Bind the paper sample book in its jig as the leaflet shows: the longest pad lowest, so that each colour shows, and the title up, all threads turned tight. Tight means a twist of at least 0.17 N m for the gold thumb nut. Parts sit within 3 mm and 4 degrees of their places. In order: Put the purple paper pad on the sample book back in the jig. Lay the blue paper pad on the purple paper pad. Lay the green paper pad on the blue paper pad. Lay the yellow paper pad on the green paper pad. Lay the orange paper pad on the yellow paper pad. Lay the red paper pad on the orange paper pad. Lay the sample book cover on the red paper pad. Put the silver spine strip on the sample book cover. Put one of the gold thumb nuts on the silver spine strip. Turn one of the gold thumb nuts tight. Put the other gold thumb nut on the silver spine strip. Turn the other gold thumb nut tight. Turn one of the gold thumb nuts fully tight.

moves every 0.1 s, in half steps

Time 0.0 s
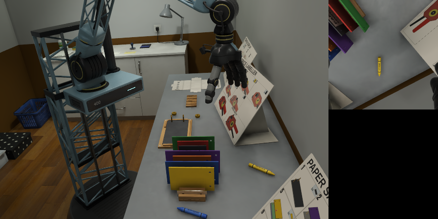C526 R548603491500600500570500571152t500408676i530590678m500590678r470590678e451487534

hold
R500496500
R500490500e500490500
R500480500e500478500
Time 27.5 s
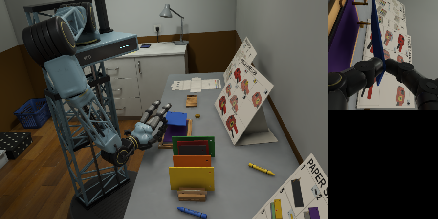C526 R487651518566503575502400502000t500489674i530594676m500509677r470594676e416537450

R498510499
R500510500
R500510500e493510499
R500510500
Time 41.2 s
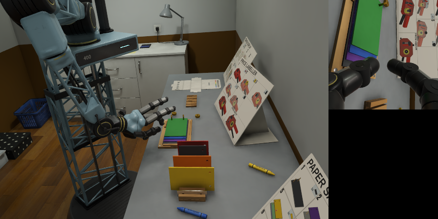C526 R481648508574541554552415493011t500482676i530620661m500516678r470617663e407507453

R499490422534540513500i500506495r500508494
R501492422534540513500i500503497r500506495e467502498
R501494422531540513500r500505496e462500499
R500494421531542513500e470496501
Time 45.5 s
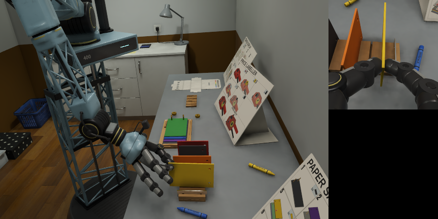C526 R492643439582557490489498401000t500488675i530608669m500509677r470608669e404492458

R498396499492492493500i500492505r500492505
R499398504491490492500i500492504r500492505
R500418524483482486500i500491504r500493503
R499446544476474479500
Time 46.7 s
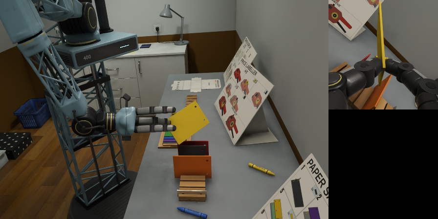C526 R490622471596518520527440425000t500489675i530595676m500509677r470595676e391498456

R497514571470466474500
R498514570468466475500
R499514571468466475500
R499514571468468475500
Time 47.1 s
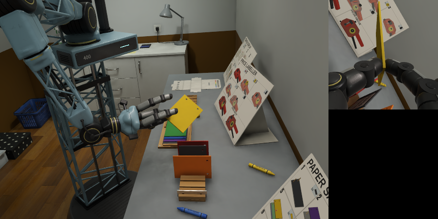C526 R490624486592508540529419449000t500489675i530595676m500509677r470595676e393507453

R498520572467468474500
R499526578468466475500
R500538579470468477500e528554490
R499550581471470478500
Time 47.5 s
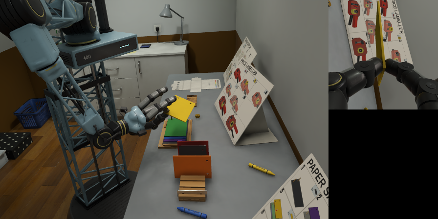C526 R489630503581504558521405477000t500489675i530595676m500509677r470595676e398517451

R497558580474474481500
R500560577478476483500
R500562574479478484500
R499560568481480486500e531558498
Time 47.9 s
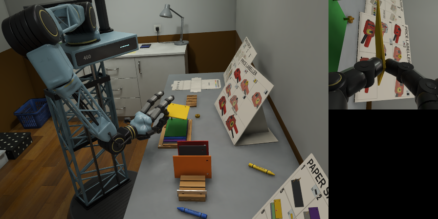C526 R489643520570505571509400497000t500489675i530595676m500509677r470595676e406531449

R499552547487486491500e524550500
R499540526493492496500e516536500
R499522507
R499506502
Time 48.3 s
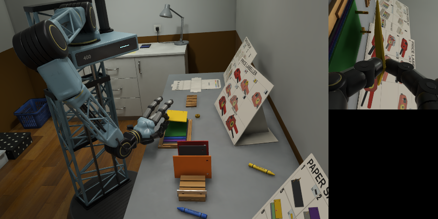C526 R489652527566506575504400504000t500489675i530595676m500509677r470595676e409540449

hold
hold
R498506499
R495512496500502500500
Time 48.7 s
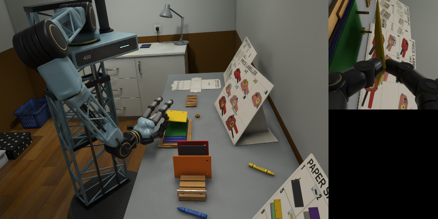C526 R488652527566507575504400505000t500489675i530595676m500509677r470595676e409539449

R497512497
R498510499
R500510500
R500510500
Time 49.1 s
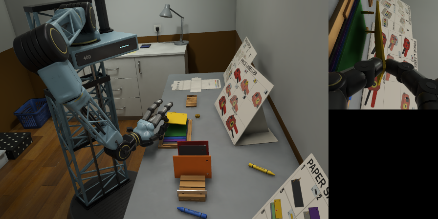C526 R488654527566506575504400505000t500489675i530595676m500509677r470595676e409542449

R500510500
R500508500499500502500
R502504501495500503500
R500502503493500505500
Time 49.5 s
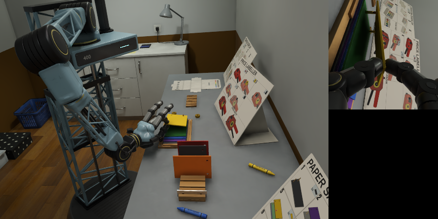C526 R488656527566509575506400506000t500489675i530595676m500509677r470595676e409542449

R500502503493500508500
R502504501493500508500
hold
hold
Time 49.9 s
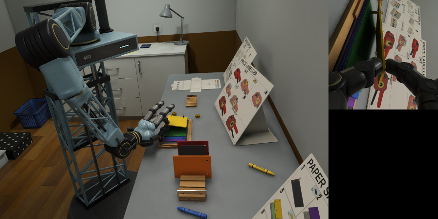C526 R488657527566514574510401510000t500489675i530595676m500509677r470595676e411539449

hold
R502506501491500508500t500517492m500472485
R502510501480500517500t500506498m500490496e511450502
R502508501473500522500t500499500m500500501e515434505
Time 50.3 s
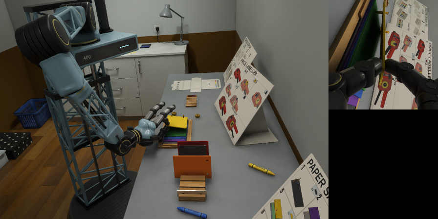C526 R488658527565523573515403517000t500488675i530595676m500509678r470595676e412534449

R502506504472500523500m500501500e522432508
R503506503473500525500t500500499
R503504497475500523500t500500499m500500499
R498504490483498514500t500498499i500502499m500502499r500502499
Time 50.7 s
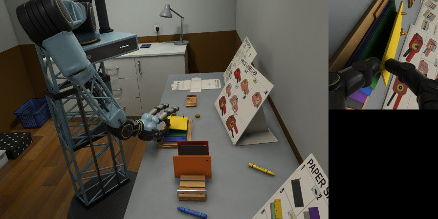C526 R489660527559547566531412535004t500485675i530595676m500512678r470595676e417520451

R494504482t500497499m500503499
R496502478499500502500m500503499
R496500478m500502500e494496500
R494504476m500501500e497500500
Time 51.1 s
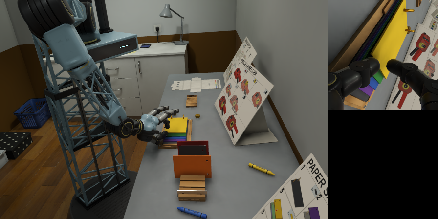C526 R488661522557550565533414538009t500483674i530596675m500515677r470596675e418517452

R491502477503504500500t500500501i500510495r500510495
R482472487513516506500i500515492m500501501r500517490
R470438498525530511500t500499501i500521487r500516490
R470432492531538513500i500517488r500516489e428462501
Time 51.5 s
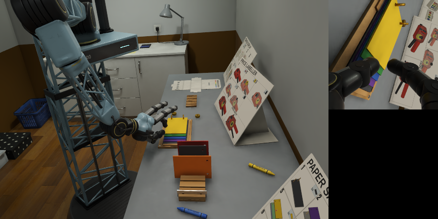C526 R484655519563547562541412525011t500482675i530611667m500516678r470610668e412512452

R479446479534542513500i500512491r500512491
R490466460534542513500i500507495r500509493
R499480446534540513500i500504497r500505496
R503490439534540513500r500503497
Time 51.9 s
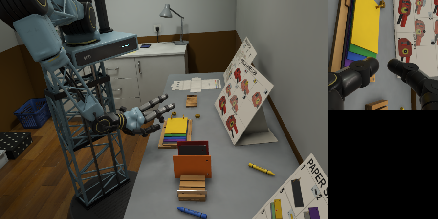C526 R481646511576540552552416489011t500482675i530625657m500516678r470623658e401508453

R504494435534540513500
R504494435532540515500i500503497r500501499e467500501
R505494436532540515500
R507494434531542513500
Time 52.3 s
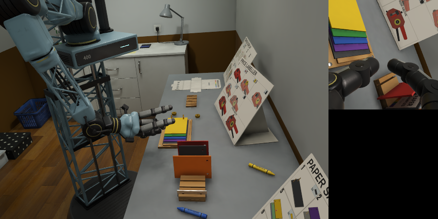C526 R482645497585538538553429453011t500482675i530622660m500516678r470625657e395507453

R505494433531542513500
R505492436531540513500
R505492436531540513500
R507492434532542515500e481480507
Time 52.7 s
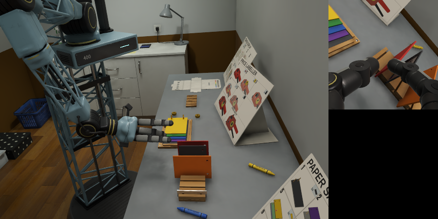C526 R484643482589540521540450424011t500482675i530622659m500516678r470625657e391504454

R507492434532542515500e482478508
R507492434529540515500
R507490434529540515500
R507490434531542516500
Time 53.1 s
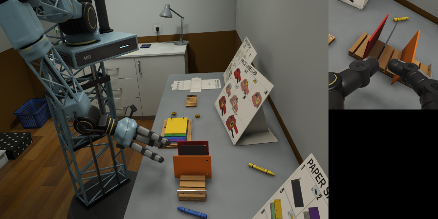C526 R485642467588547505518475405011t500482675i530622659m500516678r470625657e390499456

R508494438531542516500
R515508452528538514500
R522520469525534511500
R516516485515522507500
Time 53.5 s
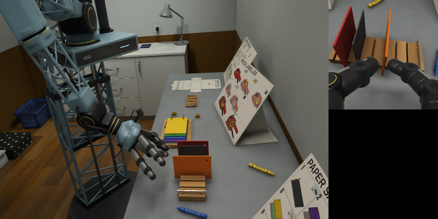C526 R488643456583556492492498400011t500482675i530622659m500516678r470625657e393495457

R505506497505508504500
hold
hold
R515510497
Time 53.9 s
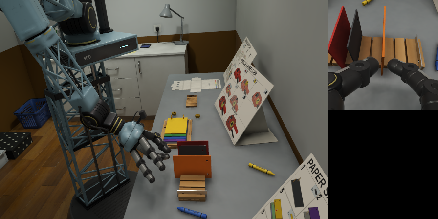C526 R488644455581557490488500401011t500482675i530622659m500516678r470625657e394495457

R530520496497502500500
R534524498
R528522498
R515510497500500500500
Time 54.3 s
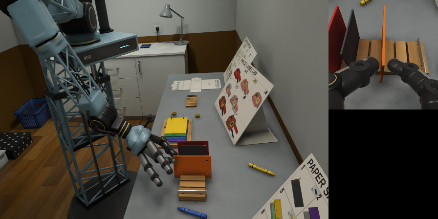C526 R495649455581557489487499401011t500482675i530622659m500516678r470625657e399500455

hold
hold
hold
Rt500501501i500503497m500498500
